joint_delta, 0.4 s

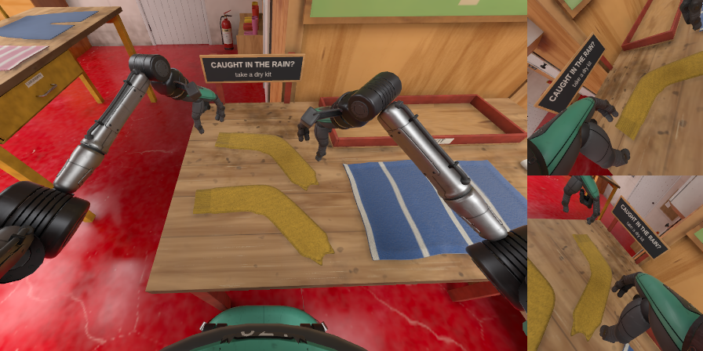R joints 41 36 -34 114 39 -84 23, 516 -125 946, 1 0 -100, 93 36 0, 63, tips 15 8 125, 24 87 126, 6 84 126, -10 40 66, -21 39 59. L joints 56 27 -33 76 53 -74 -13, 634 163 930, -1 0 -100, -81 59 1, 61, tips 15 -9 124, 23 -86 125, 6 -84 125, -10 -40 66, -21 -39 60. Torso joints 269. Base. Head 0 46. Camera 122 0 1316, 62 0 -78, 0 -100 0

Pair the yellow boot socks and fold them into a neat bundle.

R464510491473517572435488t500506500i500494500m500493500r500500500l499500500 L571404476290539553330487t500493500i500508500m500507500l500500500 B500500500
